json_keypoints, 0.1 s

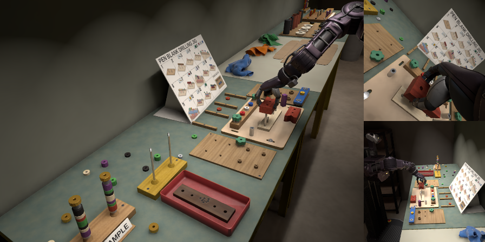R 479 33 102, 1 -5 -100, 96 29 0, 41, tips 13 12 104, 20 65 105, 6 65 105, -8 36 47, -19 35 42. Base. Camera -28 862 588, 67 -55 -51, -65 -76 -5
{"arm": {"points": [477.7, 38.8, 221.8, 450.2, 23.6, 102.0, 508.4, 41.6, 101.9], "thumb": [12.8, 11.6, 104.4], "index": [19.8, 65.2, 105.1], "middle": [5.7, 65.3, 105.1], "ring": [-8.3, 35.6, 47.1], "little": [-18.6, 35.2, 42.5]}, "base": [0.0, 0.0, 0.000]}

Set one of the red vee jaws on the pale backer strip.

{"arm": {"points": [477.6, 38.8, 220.4, 457.4, 25.8, 100.6, 501.1, 39.3, 100.5], "thumb": [14.1, 35.6, 99.4], "index": [19.3, 53.2, 103.1], "middle": [5.2, 53.5, 102.0], "ring": [-8.4, 35.0, 47.1], "little": [-18.0, 34.5, 43.0]}, "base": [0.0, 0.2, 0.000]}
